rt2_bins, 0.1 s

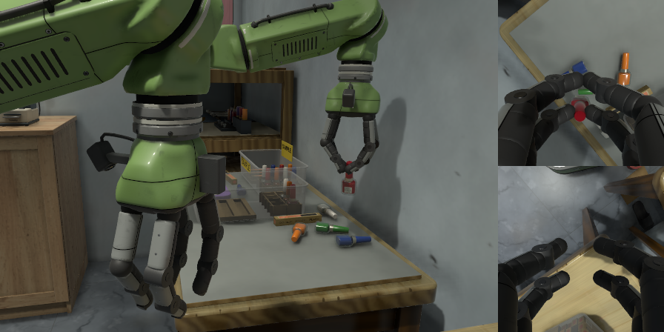R 389 -58 134, -1 0 -100, 17 99 0, 24, tips 18 -20 147, 18 20 147, -18 20 146, -18 -20 146. L 558 347 175, -1 -4 -100, -99 15 0, 0, tips 18 8 146, 18 -5 146, -18 -13 147, -18 11 147. Base. Camera 533 -370 337, -21 95 -23, 97 22 1

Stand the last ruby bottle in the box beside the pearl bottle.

0 128 128 128 128 128 128 206 128 128 128 128 128 128 128 128 128 128 128 128 120 135 129 124 129 103 255 128 128 128 128 128 128 128 128 128 128 128 128 128 128 128
